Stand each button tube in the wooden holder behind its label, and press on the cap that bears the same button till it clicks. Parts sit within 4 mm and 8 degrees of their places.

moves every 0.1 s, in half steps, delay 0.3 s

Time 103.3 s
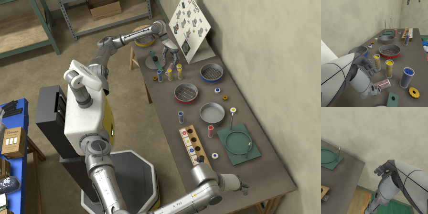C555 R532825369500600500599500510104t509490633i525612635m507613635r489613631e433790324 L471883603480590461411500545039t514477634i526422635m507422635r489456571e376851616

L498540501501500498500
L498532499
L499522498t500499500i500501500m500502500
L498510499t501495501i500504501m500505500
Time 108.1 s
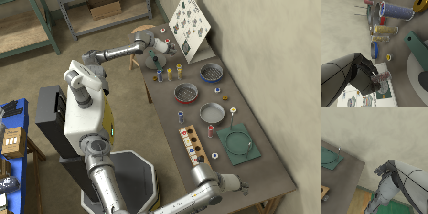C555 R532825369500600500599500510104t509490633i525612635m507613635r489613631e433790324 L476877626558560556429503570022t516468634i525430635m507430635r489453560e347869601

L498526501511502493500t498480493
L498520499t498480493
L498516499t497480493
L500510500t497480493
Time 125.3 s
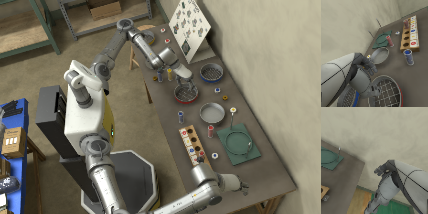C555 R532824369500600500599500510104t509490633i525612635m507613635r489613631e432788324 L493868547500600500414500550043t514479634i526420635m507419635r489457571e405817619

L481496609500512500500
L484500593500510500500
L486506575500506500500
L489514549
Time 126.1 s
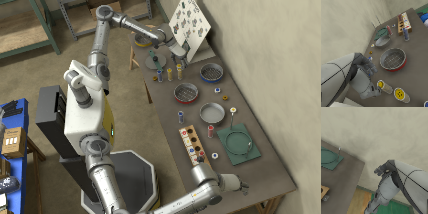C555 R532825369500600500599500510104t509490633i525612635m507613635r489613631e432789324 L487870584500600500421500561043t514479634i526420635m507419635r489457571e385798621

hold
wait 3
L497498497
hold
hold
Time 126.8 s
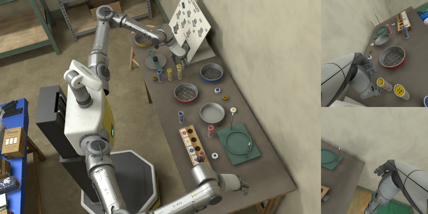C555 R532825369500600500599500510104t509490633i525612635m507613635r489613631e432789324 L487871585500600500421500561043t514479634i526420635m507419635r489457571e385798621

L498500499
hold
L498506499
L498522501
L499536502
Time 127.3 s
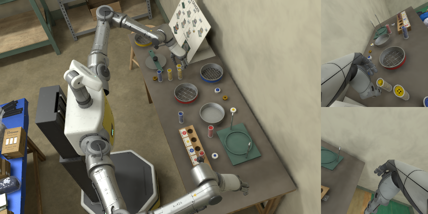C555 R532825369500600500599500510104t509490633i525612635m507613635r489613631e432789324 L487871584500600500421500561043t514479634i526420635m507419635r489457571e385798621

L498542501
L496538501t500497500i500503500m500503500
L498528499500500500500t501494500i500506500m500507500
L498516499t501491500i500509500m500510500
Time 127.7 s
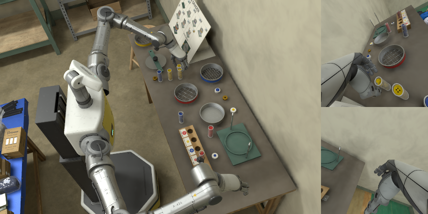C555 R532825369500600500599500510104t509490633i525612635m507613635r489613631e432789324 L487877585500600500421500561043t514479634i526420635m507419635r489457571e386802621

L498506499t502490500i500510500m500510500
Lt500497500i500501500m500501500
Lt500502500i499500500m500501500
Lt500498499i500502499m500503499
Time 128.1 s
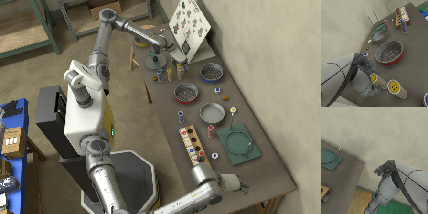C555 R532825369500600500599500510104t509490633i525612635m507613635r489613631e432788324 L487882585500600500421500561028t515472634i526427635m507428635r489457571e387804622

Lt501490498i499507499m499507498r500500498
Lt502482496i499510498m499509497r500500497
Lt501484496r500500497
Lt501484496i499508498m500509497r500500497
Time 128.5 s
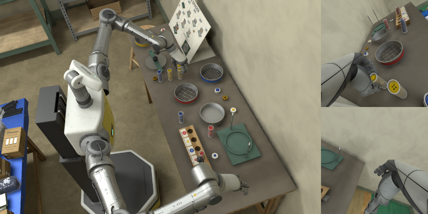C555 R532825369500600500599500510104t509490633i525612635m507613635r489613631e432789324 L487882585500600500421500561024t515470634i525430635m507431635r489457571e387804622

Lt501484496i499509498r500500497
Lt501484495r500500497
Lt501483495r500499497
Lt501483494i499509497r500499497
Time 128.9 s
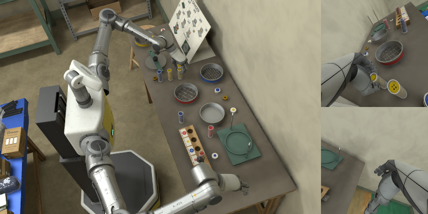C555 R532825369500600500599500510104t509490633i525612635m507613635r489613631e432789324 L487882585500600500421500561020t516468634i525432635m506432635r489457567e387804622

L498492499t501482494m500509496r500499497
L498476499t501482494r500499497
L499456496t501482494i498509497
L500436487500498500500t501482494r500499499
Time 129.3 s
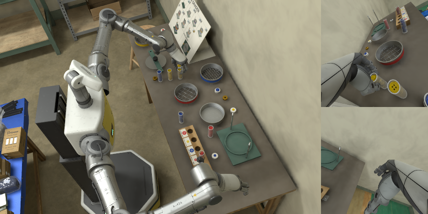C555 R532825369500600500599500510104t509490633i525612635m507613635r489613631e432789324 L487882585500600500421500561020t516468634i526432635m507432635r489456563e387804622

L506428466500496500500t501482495r500498499
L515432436500492500500t501482495
L523450404500488500500t501482495
L528476387500486500500t501482494e565548499
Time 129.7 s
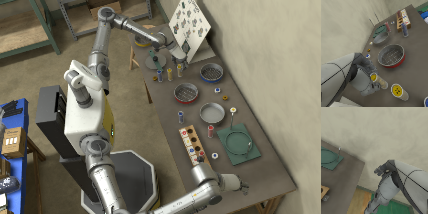C555 R532824369500600500599500510104t509490633i525612635m507613635r489613631e432788324 L487872583500600500420500560019t516468634i526432635m507432635r489455561e386799621

L528494379500484500500t501482494
L527500377498484499500t501482494
L525502376498484499500t501482495
L523504375499484498500t501482495
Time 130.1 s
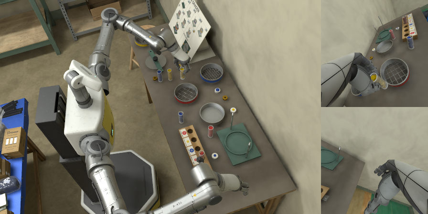C555 R532825369500600500599500510104t509490633i525612635m507613635r489613631e432788324 L493863561499600501415499552019t516468634i526432635m507432635r489453560e399808621

L519502374501484498500t501482495
L514502372500484500500t501482494
L511502374500484500500t501482494
L507504375501484498500t501482494
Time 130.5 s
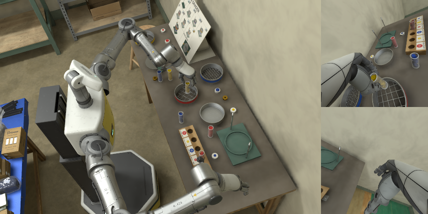C555 R532825369500600500599500510104t509490633i525612635m507613635r489613631e432788324 L499864534499600500409499541020t515468634i526432635m507432635r489453560e424825612

L502504375501484498500t500482495
L500502375500484500500t500482495e598526390
L498502376500486500500t500482495m500508497e587518384
L496504382501486498500t500482494e575512385
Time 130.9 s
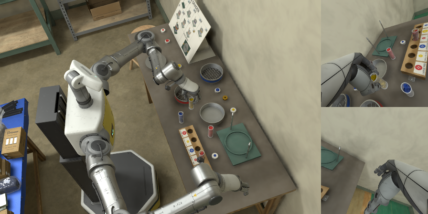C555 R532825369500600500599500510104t509490633i525612635m507613635r489613631e432788324 L501865506499600500404499529019t516468634i526432635m507432635r489453560e448836592

L497504394499486498500t500482494e558512392
L496508415498488499500t500482494
L496512438t500482495
L497518461501498498500t500482495
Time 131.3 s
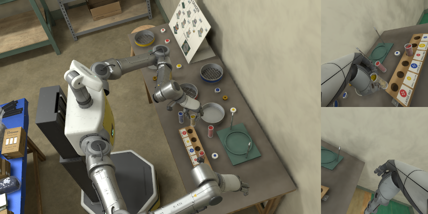C555 R532825369500600500599500510104t509490633i525612635m507613635r489613631e432788324 L502866479499600500402499518020t516468634i526432635m507432635r489453560e465839566

L498514480t500482495
L498506493t500482494
L498500501498500499500t500482494
Lt500482494
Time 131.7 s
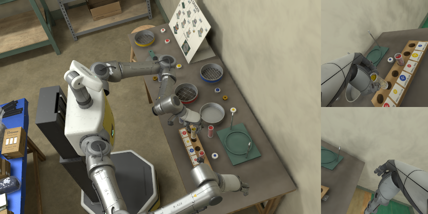C555 R532825369500600500599500510104t509490633i525612635m507613635r489613631e432788324 L502869466499600501401499513020t515468634i526432635m507432635r489453560e469841556

Lt500482495i498510497
Lt500482495
Lt500482495
L499498504t500482494
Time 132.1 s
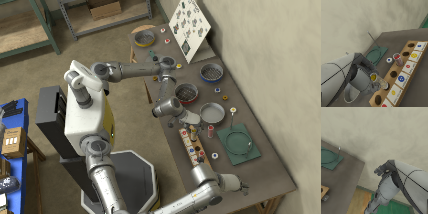C555 R532825369500600500599500510104t509490633i525612635m507613635r489613631e432788324 L502870466500600500401500513020t516468634i526432635m507432635r489453560e469841556

Lt500482494m499508497
Lt500482494
Lt500482495
Lt500482495
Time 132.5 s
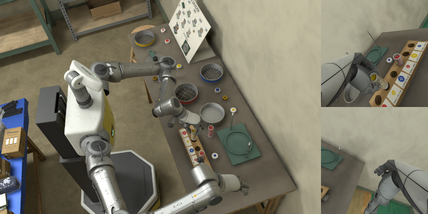C555 R532825369500600500599500510104t509490633i525612635m507613635r489613631e432788324 L502870466500600500401500513020t515468634i526432635m507432635r489453560e469841556

L498500501t500482495
L495506503498500499500t500482495
L493512502497500497500t500482494
L495518503497500497500t500482494
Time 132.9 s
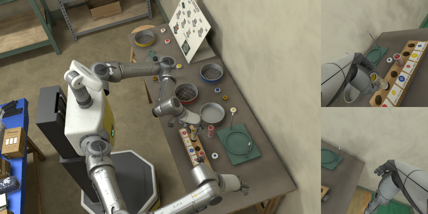C555 R532825369500600500599500510104t509490633i525612635m507613635r489613631e432788324 L502870466500600500401500513020t516468634i525432635m506432635r489453560e469842556

L497524503t500482494
L498528501t500482495
L498530501t500482495
L498526501t499482495
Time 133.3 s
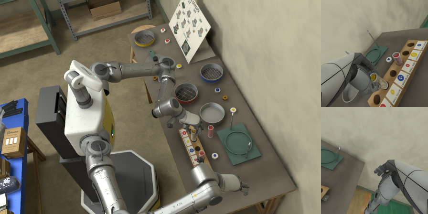C555 R532825369500600500599500510104t509490633i525612635m507613635r489613631e432788324 L501873466501600498401501513019t516468634i525432635m506432635r489453560e467845557

L498520501t499482494
L498512501t499482494
Lt499482494
Lt499482494
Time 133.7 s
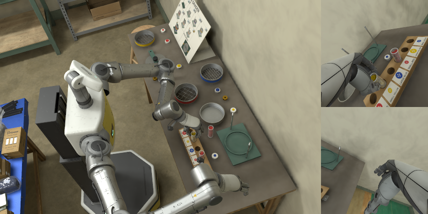C555 R532825369500600500599500510104t509490633i525612635m507613635r489613631e432788324 L501880466501600498401501513020t515468634i525432635m506432635r489453560e465849558

Lt499482494
Lt499486496i499508497m500506498
Lt500494499i500503499m500502499
Lt500501500i500499500m500499500
hold
Lt500501500i499499500m500499500
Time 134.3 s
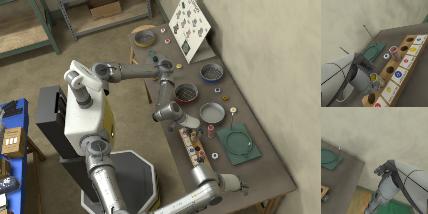C555 R532825369500600500599500510104t509490633i525612635m507613635r489613631e432788324 L501881466501600498401501513020t515468634i526432635m507432635r489453560e465849558

Li500499500m500499500
Lt500501500i500498500m500498500
Lt500502500
L498496501t500501500
L499484504500502500500t499504500i500496500m500495500r500502504
L498468506500504500500t499507500i500492500m500492500r500501505e508476509
L501452517501508498500m500492500r500501506e506466521
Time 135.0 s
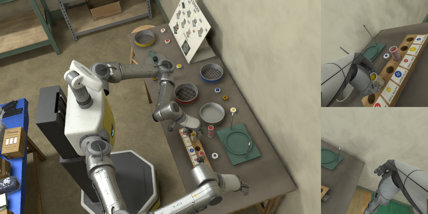C555 R532825369500600500599500510104t509490633i525612635m507613635r489613631e432788324 L501881466501600498401501513026t515471634i526428635m506429635r489453560e465849558

L503442532500512500500i500495500r500501506e500462535
L506446564500516500500r500501505e483458568
L511458595500516500500r500502504
L510476618499516502500
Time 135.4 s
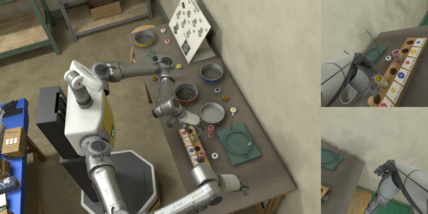C555 R532825369500600500599500510104t509490633i525612635m507613635r489613631e432788324 L502872470501600498402502519041t514478634i526421635m507420635r489455567e466842562

L503492626499516502500
L493498627500518500500r500500501
L481500626500518500500
L470500625500518500500e390458600
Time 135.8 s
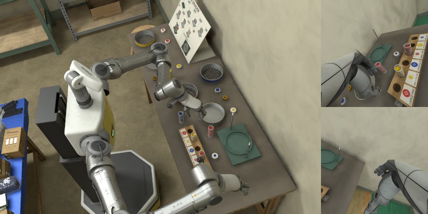C555 R532825369500600500599500510104t509490633i525612635m507613635r489613631e432788324 L504866494501600498405501531042t514478634i526420635m507420635r489457571e453836586

L465500623500518500500e382444592
L458500623502518501500
L453500621501518502500
L451500619499518502500
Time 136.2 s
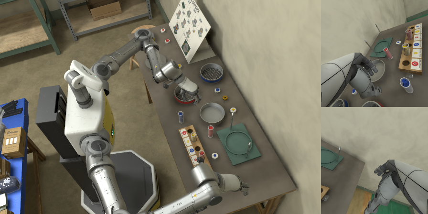C555 R532825369500600500599500510104t509490633i525612635m507613635r489613631e432788324 L498866521501600499411502545042t514478634i526420635m507420635r489457571e428827609

L449500618499518502500
L447500618501518502500
L446502615502516501500
L449502612500516500500
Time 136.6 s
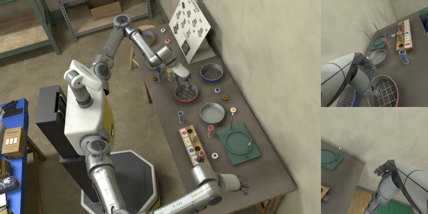C555 R532825369500600500599500510104t509490633i525612635m507613635r489613631e432788324 L487867547501600499418501557042t514478634i526420635m507420635r489457571e400809620

L451502606499516502500
L458506590501516502500
L467510574501516502500
L477514549501516502500
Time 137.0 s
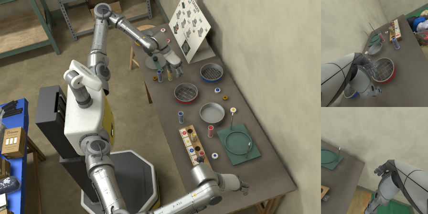C555 R532824369500600500599500510104t509490633i525612635m507613635r489613631e432788324 L476867572501600499426501567042t514478634i526420635m507420635r489457571e380789619

L485518529501514504500
L492512514
hold
L498500499500500500500
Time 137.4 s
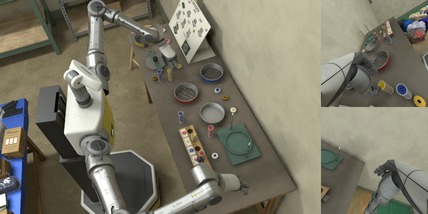C555 R532825369500600500599500510104t509490633i525612635m507613635r489613631e432788324 L471870583501600500434500575042t514478634i526420635m507420635r489457571e377786618

hold
hold
hold
hold
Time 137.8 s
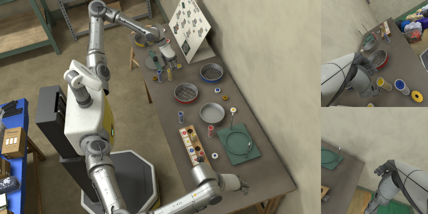C555 R532825369500600500599500510104t509490633i525612635m507613635r489613631e432788324 L471871584500600500435500576042t514478634i526420635m507420635r489457571e377786618

hold
L497498497
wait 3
L498516501
L498534501
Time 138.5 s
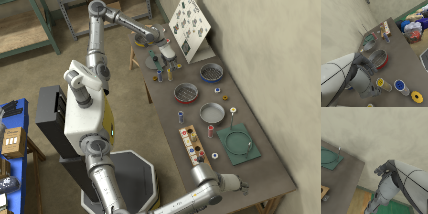C555 R532825369500600500599500510104t509490633i525612635m507613635r489613631e432788324 L471871583500600500435500576042t514478634i526420635m507420635r489457571e377786618

L499542502
L498540501t500499500i500502500m500502500
L498530499t501495500i500505500m500505500
L496520499t501492500i500508500m500508500
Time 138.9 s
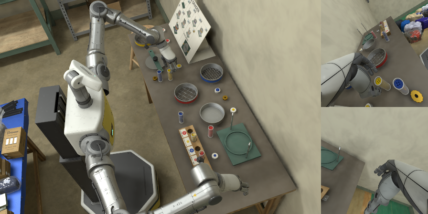C555 R532825369500600500599500510104t509490633i525612635m507613635r489613631e432788324 L471877584500600500435500576042t514478634i526420635m507420635r489457571e379789619

L496510499t502490500i500510500m500510500
Lt500499500i500501500m500501500
Lt500493499i499504499m500504499r500500498
Lt500502500i500502500m500502500r499500500
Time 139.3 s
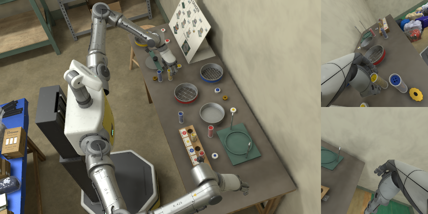C555 R532825369500600500599500510104t509490633i525612635m507613635r489613631e432788324 L471882584500600500435500576027t515471634i526428635m506428635r489457571e380792620

Li500504500m500505500r500500501
Lt500498500i500499500m500501500r500500501
Lt501489498i499503499m500503498r500500498
Lt502482495i499505498m500505497r500500497
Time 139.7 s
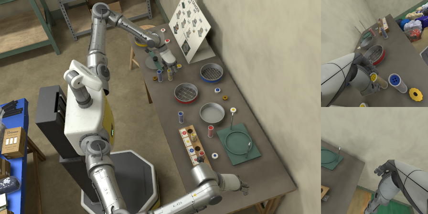C555 R532825369500600500599500510104t509490633i525612635m507613635r489613631e432788324 L471882584500600500435500576024t515471634i526431635m506431635r489457571e380792620

Lt501488497r500500497
Lt500489497i499507498m500507497r500500497
Lt500489497r500500497
Lt500488497m500507498r500500497
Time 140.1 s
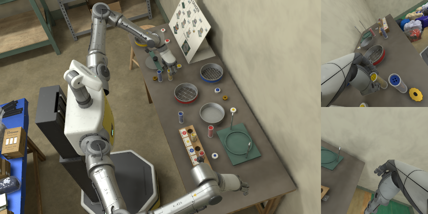C555 R532825369500600500599500510104t509490633i525612635m507613635r489613631e432788324 L471882584500600500435500576020t516467633i525430635m507430635r489457569e380792620

Lt500488497i499507498r500499497
Lt500487497r500499497
L498496499t500486496m500508497r500499497
L498482499t500486496i499507498r500499497
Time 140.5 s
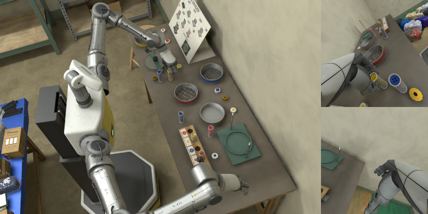C555 R532825369500600500599500510104t509490633i525612635m507613635r489613631e432788324 L471882584500600500435500576020t516468634i525431635m507431635r489456565e380792620

L501464498500498500500t500485496i499508498
L502442492500494500500t500485496r500499498
L508428481500492500500t500485495r500499499
L520426454500490500500t500484495r500499499
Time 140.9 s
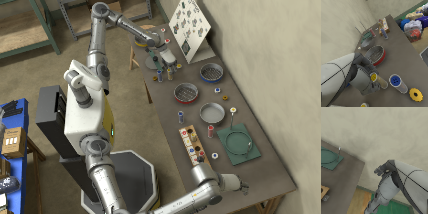C555 R532825369500600500599500510104t509490633i525612635m507613635r489613631e432788324 L471879583500600500434500575020t516468634i525431635m507431635r489455561e379790619

L533432424500490500500t500484495
L544456403500488500500t500483495i499509498m499509497
L552478390500488500500t500483495e578568513
L554488385498488499500t500483494i499509497
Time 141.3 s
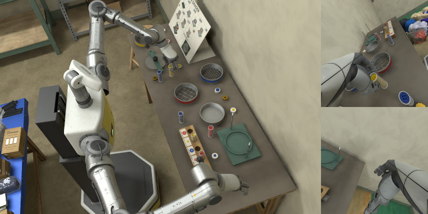C555 R532824369500600500599500510104t509490633i525612635m507613635r489613631e432788324 L475863574500600500429500571020t516467634i525431635m507431635r489454560e380788619

L552490384499488498500t500483494
L550492384499488498500t500483494
L548492383499486498500t500483495
L547492380501486498500t500483495
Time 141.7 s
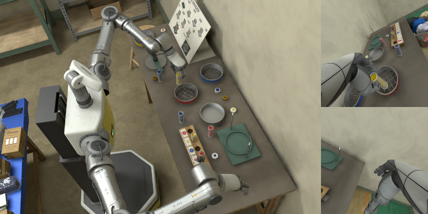C555 R532825369500600500599500510104t509490633i525612635m507613635r489613631e433789324 L487860549499600500423499564019t516467634i526431635m506432635r489454560e399804620

L543494379501486498500t500483495
L539492378499486498500t500483495
L535492377498488499500t500483495
L531494376500488500500t500483495
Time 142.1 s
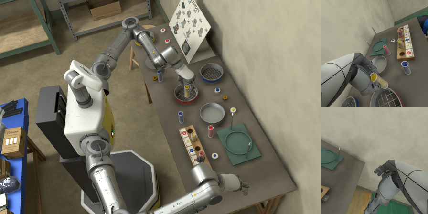C555 R532825369500600500599500510104t509490633i525612635m507613635r489613631e432789324 L498858524499600500416499555019t516468633i526431635m506432635r489454560e428819610

L527494377501486498500t500483495
L523492375501486498500t500483495e597508387
L521492375501486498500t500482495e585502386
L517494376501488498500t500482495e575500378
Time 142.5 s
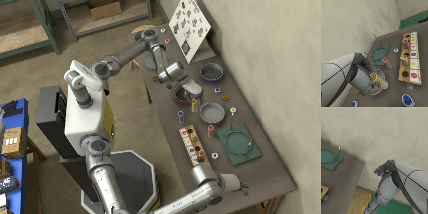C555 R532825369500600500599500510104t509490633i525612635m507613635r489613631e432789324 L506857496499600500411499546019t516468634i526431635m506432635r489454560e453826590

L512494376500488500500t500483495
L509494375500488500500t499483495
L507494373499486498500t499483495
L507494373499486498500t499483495
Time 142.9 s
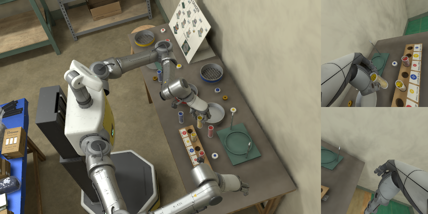C555 R532825369500600500599500510104t509490633i525612635m507613635r489613631e432788324 L511855469499600500407499536019t516468634i526431635m506432635r489454560e470825564

L508498377501488498500t499483495e522486371
L507520389500490500500t499483495e511496380
L504540403500490500500t499482495e500514396
L503556434499488498500t499482495e494526429
